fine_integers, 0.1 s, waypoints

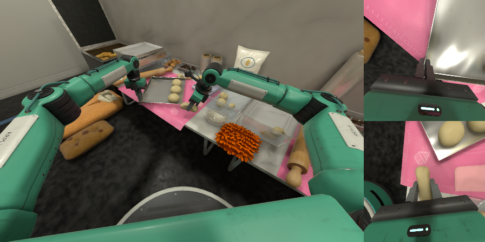R 620 -110 68, 20 37 -91, 88 -48 0, 30. L 795 173 27, 0 -1 -100, -21 -98 1, 4. Camera 134 -10 473, 69 -8 -72, -12 -99 0
62032,-10957,6809,-24676,-14710,-5414,3015,79490,17347,2696,31183,-3300,-44,370

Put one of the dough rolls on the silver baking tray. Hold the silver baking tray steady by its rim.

64072,-8833,7344,-24747,-14586,-5352,2964,79488,17371,2750,31203,-3337,14,0
